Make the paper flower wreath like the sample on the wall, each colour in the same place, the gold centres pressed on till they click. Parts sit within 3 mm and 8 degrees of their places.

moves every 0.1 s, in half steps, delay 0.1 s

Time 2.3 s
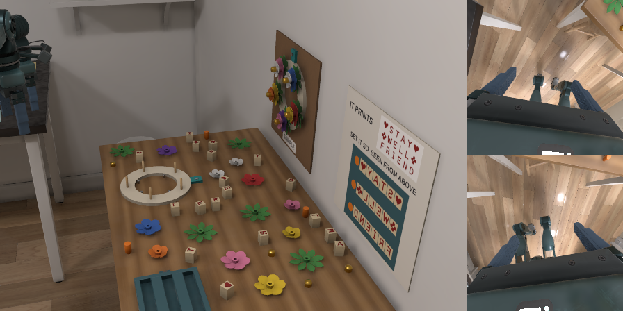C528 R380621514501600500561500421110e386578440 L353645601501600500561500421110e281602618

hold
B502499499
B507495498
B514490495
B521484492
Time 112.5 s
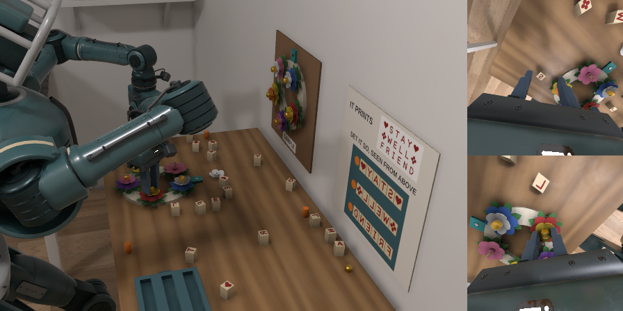C528 R448675533500600500450500413024e480591470 L440662591500600500565500424050e371610621

R504478496500498500500 L523502488500498500500
R516468479500492500500 L543504481500494500500
R533464457500486500526 L562508471500492500500
R551472434500480500500e519486418 L579510462500488500500
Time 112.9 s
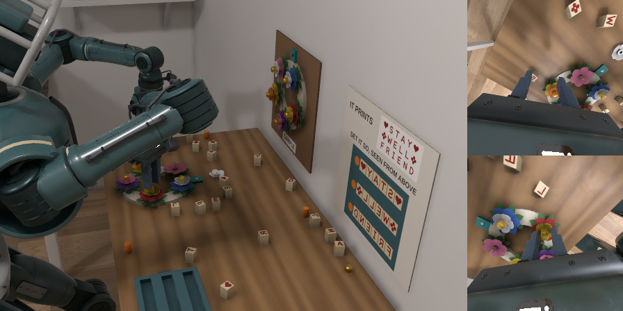C528 R453668526500600500457500410033e482589463 L451663586500600500569500427050e381609619

R562484419500476500500e522494400 L593512454500484500500
R565490412500472500500e519504390 L598512452500482500500
R567492410500470500500e513512389 L598512452500482500500
R569492410498470500500e505516387 L599512454500482500500
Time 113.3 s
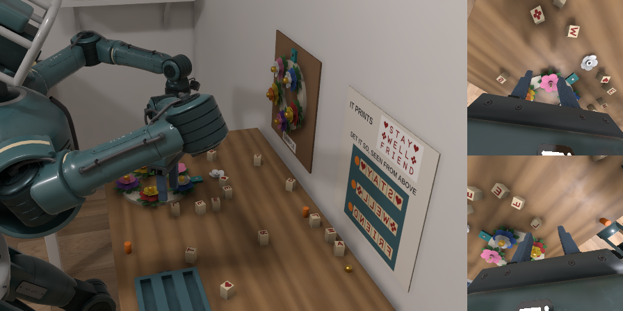C528 R468666508500600501477501403050e485589440 L472666576499600500578501437050e403609611

R567494412498470500500e497518392 L597514456500484498500
R567494412500470500500e487518395 L585520459500486498500
R567492412500470500500e482522397 L570524466500488498500
R567492410498470500500 L547530480502492498500
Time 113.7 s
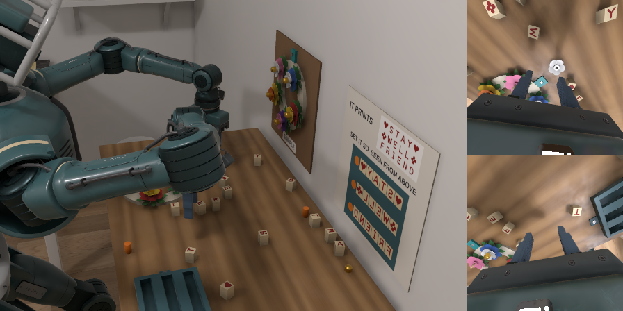C528 R482664488500600501499501400050e483594417 L488670567499600500583500445050e419611599

R567492412498472500500 L525532490502496498500
R562492421500476500500 L510524497500498498500
R555494431500482498500 L502514500
R542494448498486498500 L500506502
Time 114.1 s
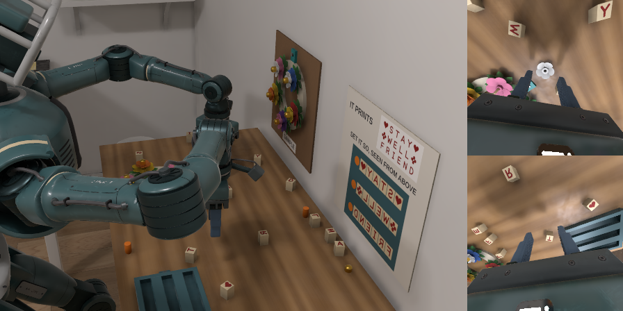C528 R494663474500600501514501401050e477600400 L490674567500600500584500446050e422614597

R527496466498492500500
R513498483500496500500
R504500494
hold
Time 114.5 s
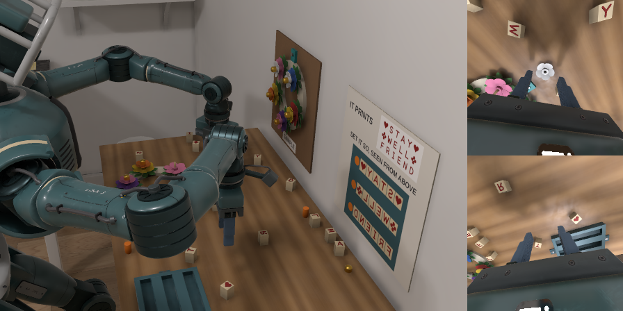C528 R497662469500600500518500402050e475602396 L490675567500600500584500446050e422614597

hold
L500512500
L500526500
L498536498
L498538498
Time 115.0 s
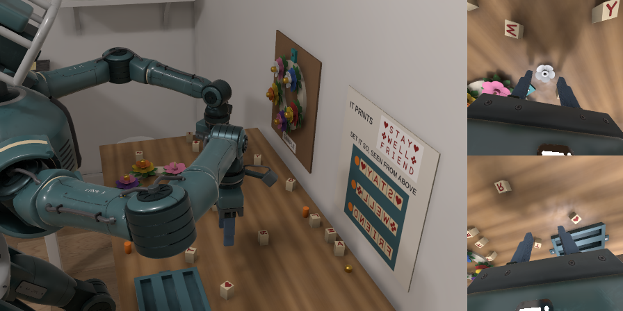C528 R497662469500600500518500402050e475602396 L490680567500600500584500446050e422616597

L500530500
L500518500
L500508500
hold
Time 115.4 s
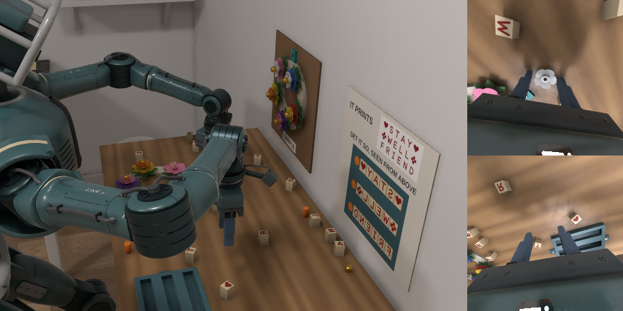C528 R497662469500600500518500402050e475602396 L490684567500600500584500446050e422619597

hold
L500498500500500500488
hold
hold
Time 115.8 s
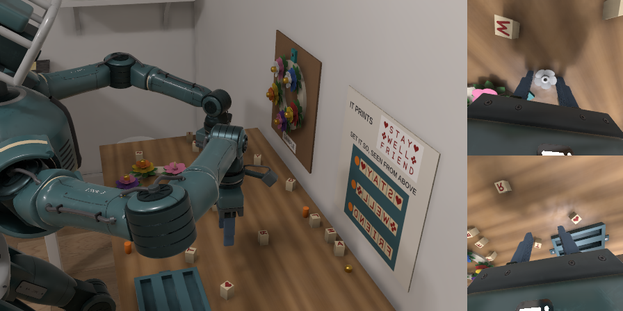C528 R497662469500600500518500402050e475602396 L490684567500600500584500446042e422619597

L500500500
R502500500500500500475
R512502501e500492504 L500490500e504488500
R524502500500500498500 L500478500
R544504500500498496500 L498462500500506500500
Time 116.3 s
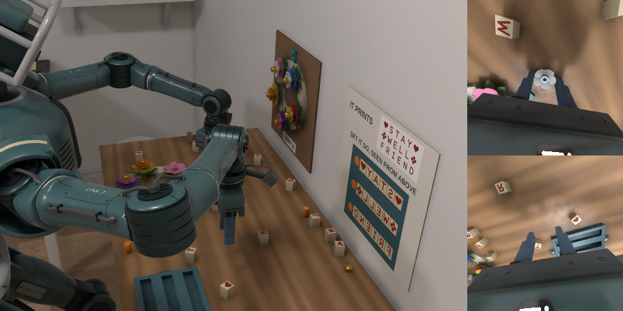C528 R500662469500600500518500402027e476601397 L490681567500600500584500446041e422617597

R566506501500498496500 L494452500500514500500
R586508499502498494500 L484446501500524500500
R600510498501496492500 L472452500500532502500
R606510499501494492500 L462464499500534502500
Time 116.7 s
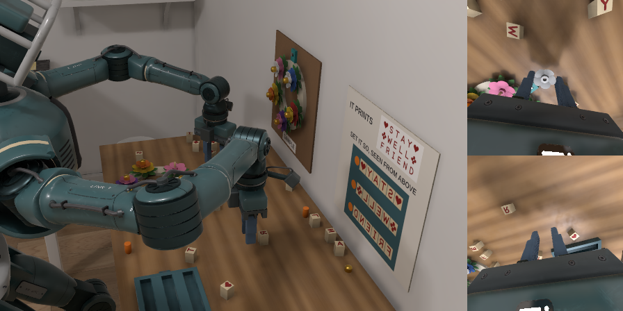C528 R514664469504600501519500402025e479602402 L488672567501600500576500435041e419612599

R608510501503496490500e521498540 L452478500500534502500
R608510499503496490500e521502542 L448490502498534500500
R608508499501496490500e524512548 L446496500498534500500
R608510499501496490500e524514554 L446500500500534500500
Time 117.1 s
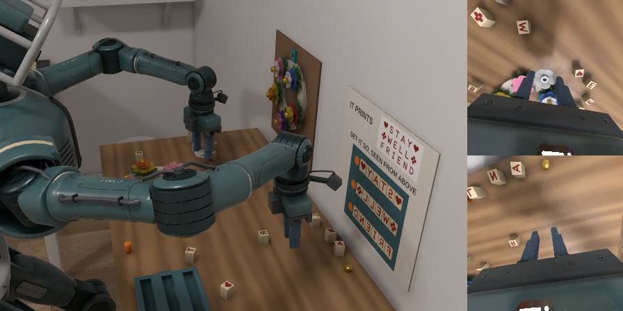C528 R537666469509600503523500403025e484603412 L477668567500600500557500418041e412610606

R606510499501496490500 L446500500500532502500
R594514498501496490500 L448502500500530502500e464494523
R578522502501496492500 L452504500500526502500
R552528500502498494500 L462506501500520500500
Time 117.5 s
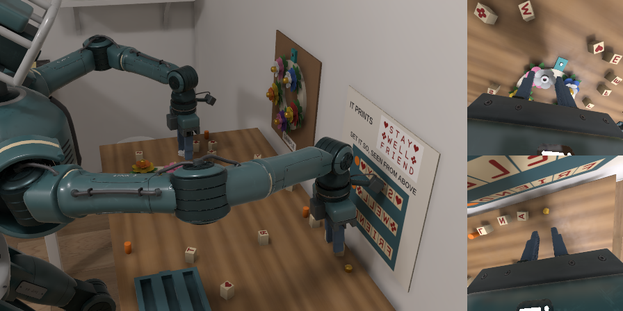C528 R558669469515599504526500403025e489608425 L466668567500600500536500407041e404610610

R528528500 L474508500498512500500
R510522501 L486510499500506500500
R502514502500500498500 L494508500
L498506500
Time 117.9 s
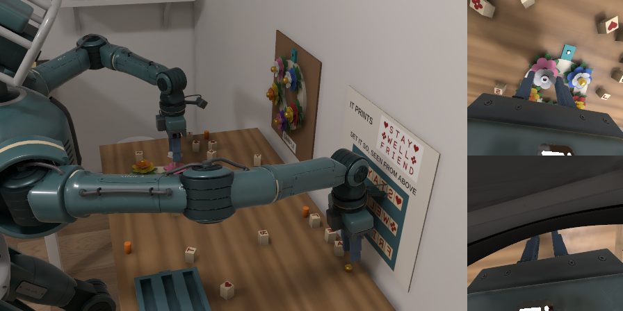C528 R563674469516599505526500403025e490611428 L461670567500600500529500404041e401611612

R500502498
hold
hold
hold
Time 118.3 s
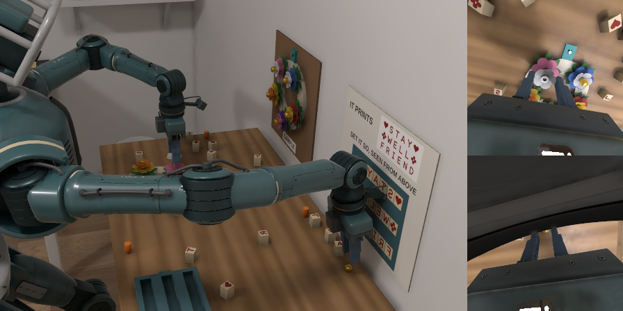C528 R563674469517598505526500403025e490611428 L461670567500600500529500404041e401611612

R500504500 L502504500
R500508500 L502508498
R500514500 L500512498
R500518500 L500510500
R500522500 L500512500
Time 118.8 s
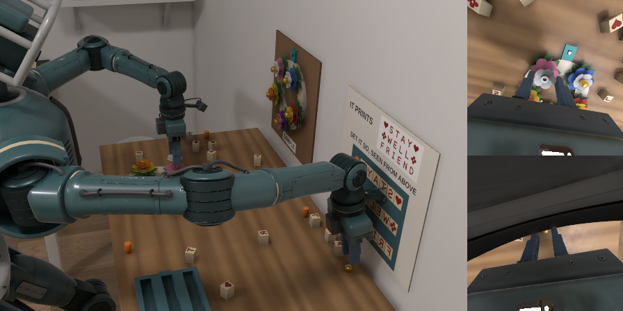C528 R563677469517598504526500403025e490612428 L461672567500600500529500404041e402612612

R502524500 L500514500
R500524500 L500516500
R500522502 L500516500
R500516500 L500514500
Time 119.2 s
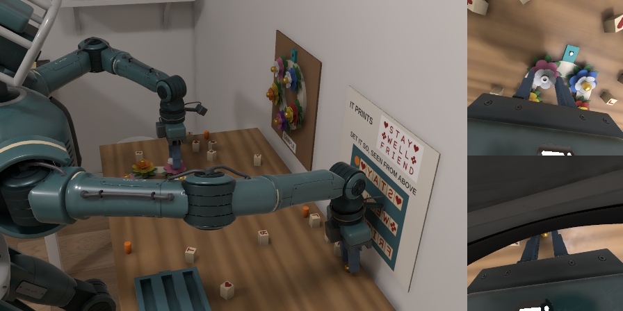C528 R564682469517598504526500403025e490615428 L461676567500600500529500404041e402613612

R500510500 L500512500
L500508500
R500502500
R500500500500500500484 L500502500498500500510
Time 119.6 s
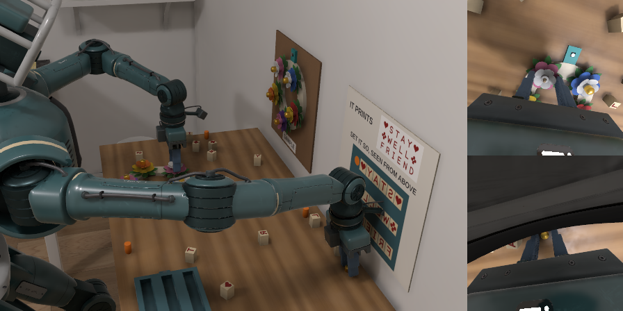C528 R564683469517598505526500403025e490615428 L461677567500600500529500404041e402614612

L500502500498500500508
hold
hold
hold
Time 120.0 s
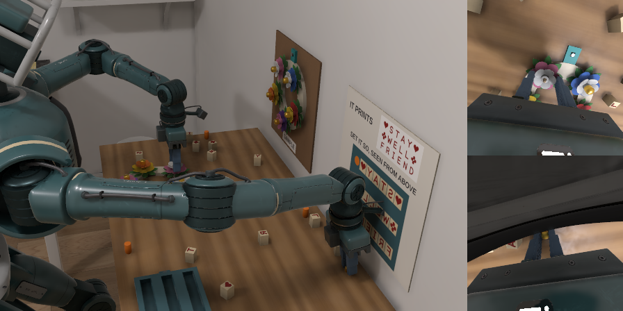C528 R564683469517598505526500403015e490615428 L461677567500600500529500404041e402614612

hold
R500498500500500500504 L500498500
R500490500 L500488500
R500476502 L498474502
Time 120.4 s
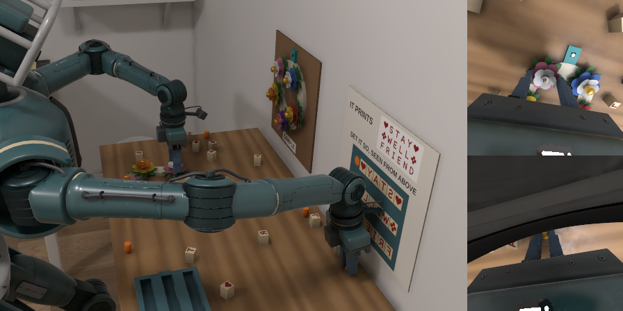C528 R564683469517598505526500403015e490615428 L461677567500600500529500404049e402614612

R496454504 L489460515502496500500
R489436511 L478452530500490500500
R466438531 L460460555500484500500e440482525
R442452555 L444476577500480502500e416486531
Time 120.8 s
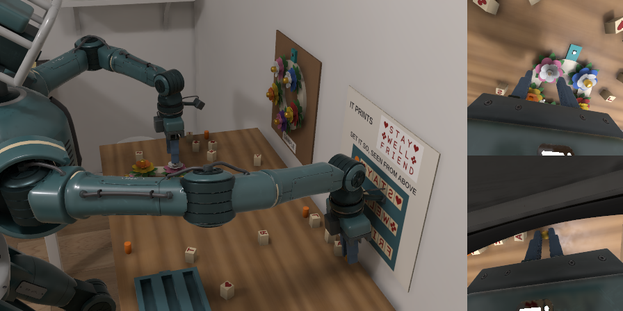C528 R560671472517598505526500403015e489609426 L457668573500600500535500406049e394610615

R427474568e493466493 L437484589500476502500
R424492574e494472502 L435488590500474500500
R422500577 L435490588500474500500
R422500577 L437490587500474502500
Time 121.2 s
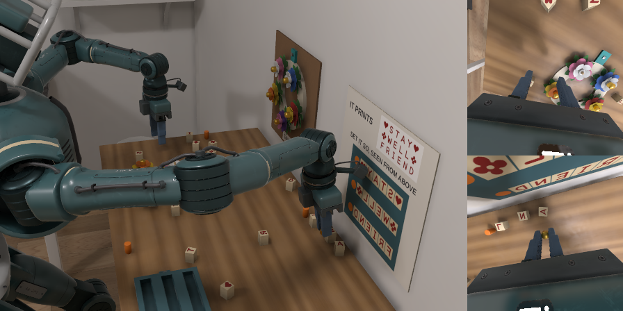C528 R546668485518598504526499403015e488603426 L444665590501600500550499413049e373611621

R420500577 L437490589500474502500
R422500577 L437490589502474500500
R422500575 L442492581502478500500
R422500575e500482544 L449492570500484502500
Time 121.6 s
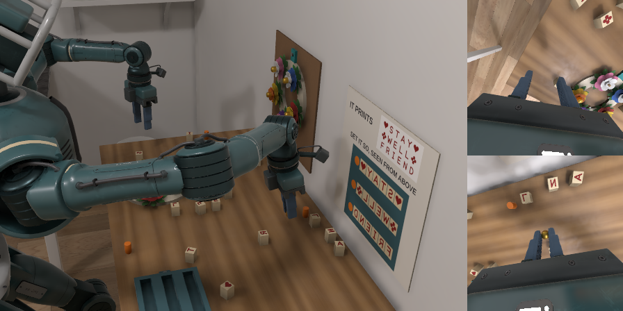C528 R529668501517598504526500403015e489600433 L431663609501600500565499424049e355614621

R422500577e498482552 L464494553500488502500
R422500577e497486556 L475496534502492500500
R420500575e495490561 L487498517
R422498575e493490563
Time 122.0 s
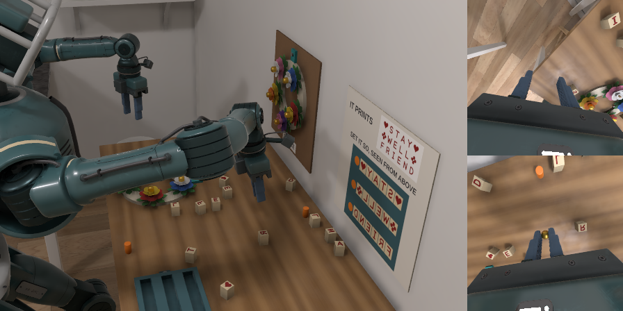C528 R512668518517598504526500403015e488597445 L423662619500600500571500430049e349616620

R422500575e489490567
R422502575
R422500577
R422500577
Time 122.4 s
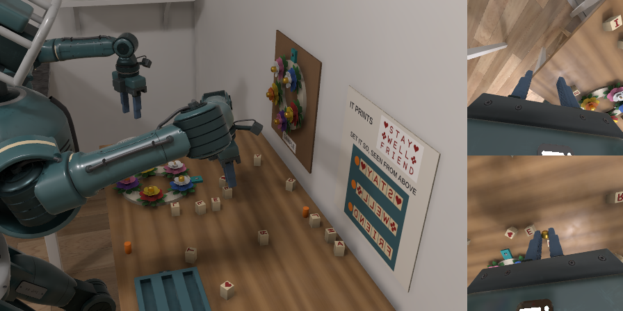C528 R493668536517598504526500403015e485595460 L423662619500600500571500430049e349615620

R422500575
R422500575
R422500577
R424500574
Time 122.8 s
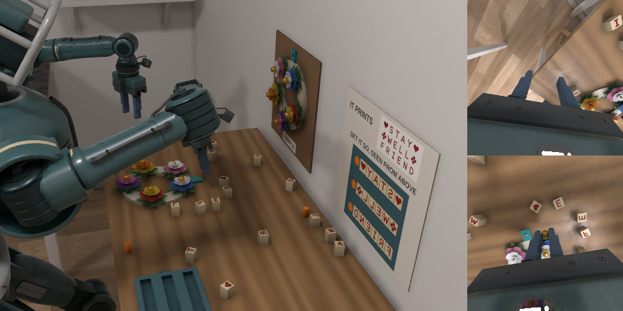C528 R476668552517598504526500403015e478596477 L423662619500600500571500430049e349615620

R431500568e455504568
R442500557e457502558
R455502544
R468504531
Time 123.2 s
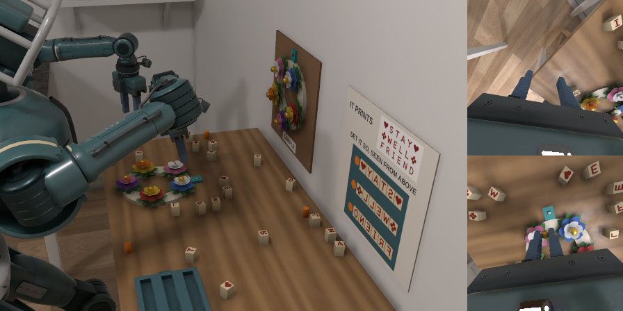C528 R463668565517598504526499403015e469597490 L423662619500600500571500430049e349616620

R483508515
R494508504
R500506500
hold
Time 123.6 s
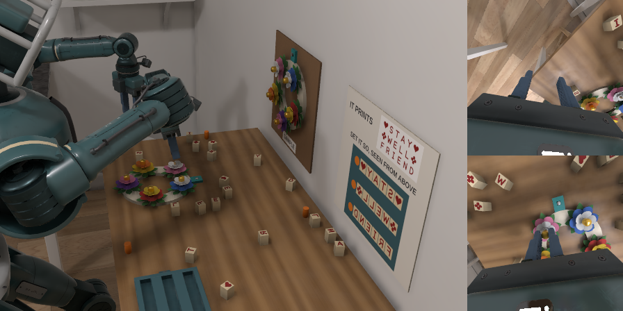C528 R461669567517598504526500403015e468599492 L423662619500600500571500430049e349616620

hold
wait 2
R500506500
R498512500
R498514500
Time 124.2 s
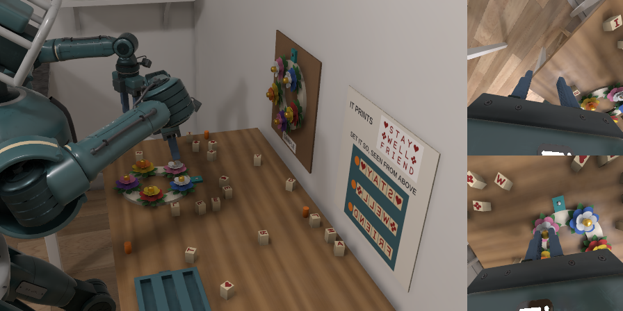C528 R461671567517598505526500403015e468599493 L423662619500600500571500430049e349616620

R500512500
R500512500
R500512500
R500512500
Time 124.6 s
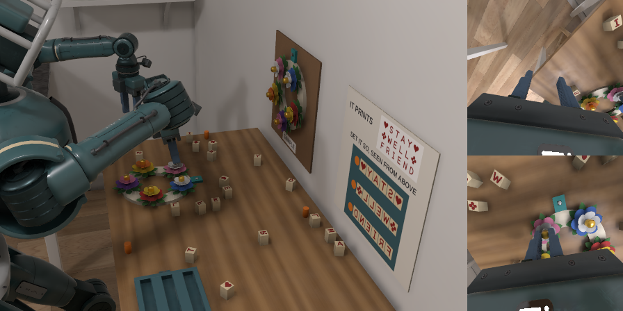C528 R461673567517598504526500403015e468601493 L423662619500600500571500430049e349616620

R500514500
R500514500
R500516500
R500516500
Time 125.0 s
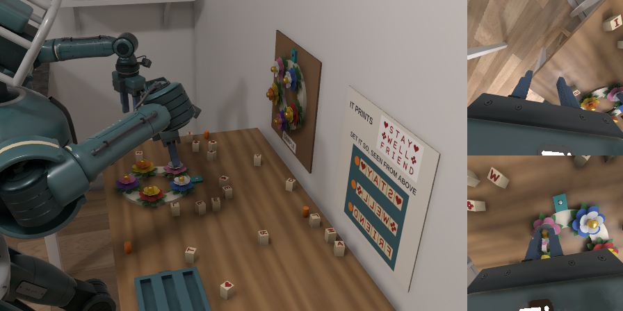C528 R461675567517598505526500403015e468601493 L423662619500600500571500430049e349615620

R502514500
R502508500
R502500500
R502498500
R502494500
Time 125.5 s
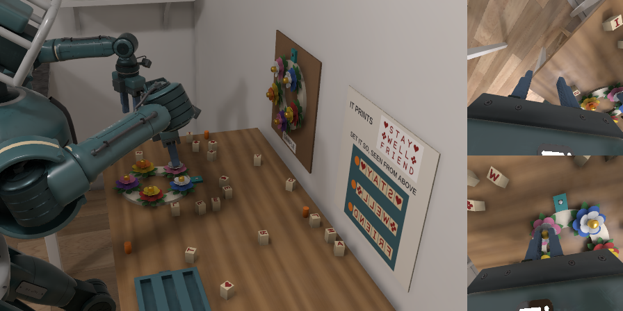C528 R461675567517598505526500403015e468601493 L423662619500600500571500430049e349616620

hold
hold
hold
hold
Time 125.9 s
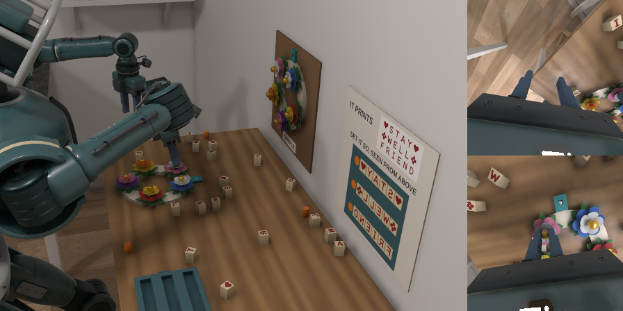C528 R461674567517599505526500403015e468601493 L423662619500600500571500430049e349616620

hold
R500502500
R500504500500500500510
R500504500500500500509
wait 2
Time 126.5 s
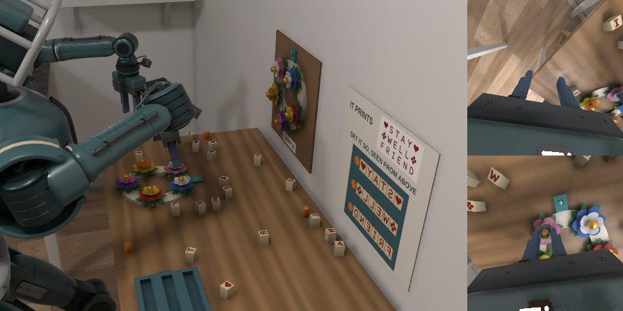C528 R461675567517598505526500403024e468601493 L423662619500600500571500430049e349616620

R500498500
R500490500
R500476498
R500456496
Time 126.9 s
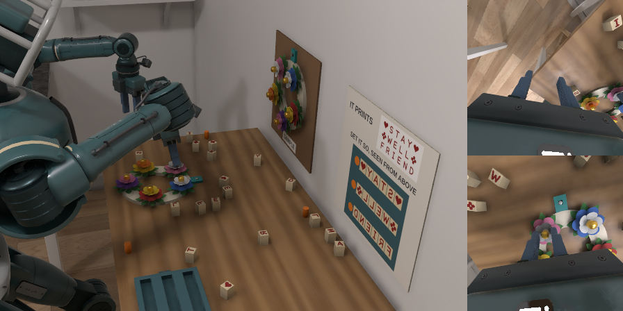C528 R461672567517598505526500403024e468600493 L423662619500600500571500430049e349616620

R503440492498502502540
R514430473498502506540
R524432452499504508540
R533450431497504508540
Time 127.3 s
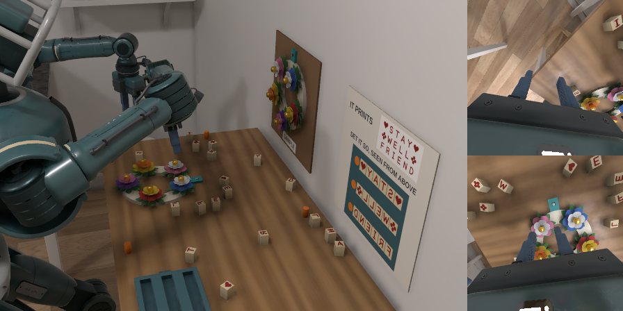C528 R464658561513599504525501403046e471593486 L423662619500600500571500430049e349616620

R538470419497504508540
R541482412497506510540e543484414
R543486408497506510540e539488411
R543488408497504510537e533492411
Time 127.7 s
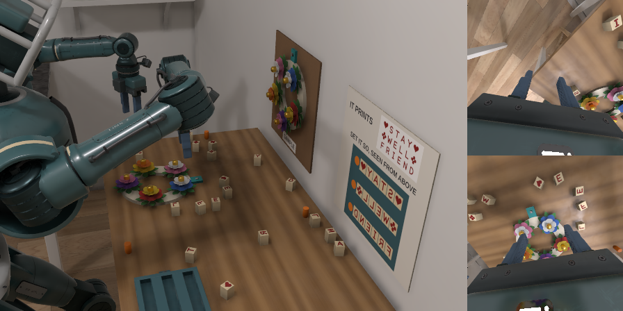C528 R473653540506600502521500402086e480589468 L423662619500600500571500430049e349615620

R541488412497504508500
R538486419497504508500
R532488429
R524492448498502504500
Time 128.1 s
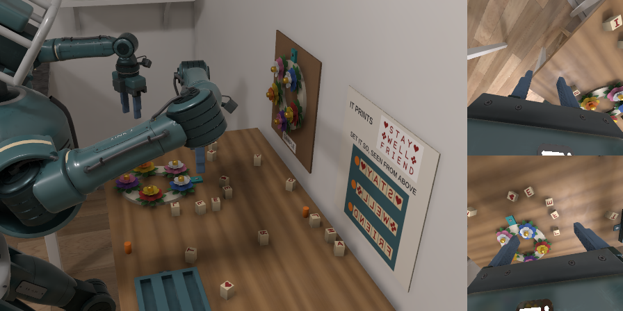C528 R481650524501600501519500402110e485589450 L423662619500600500571500430049e349615620

R517496465
R509498483
hold
hold
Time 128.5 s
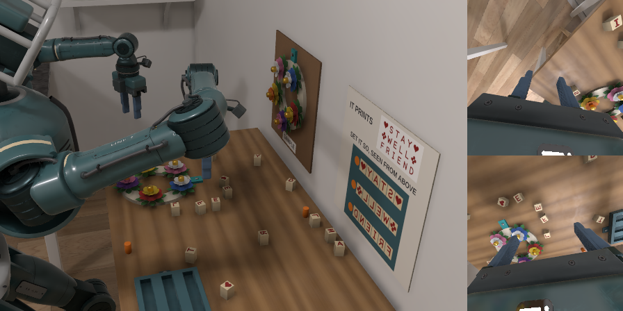C528 R482650521500600500518500402110e486590445 L423662619500600500571500430049e349615620

R500500500
hold
hold
hold
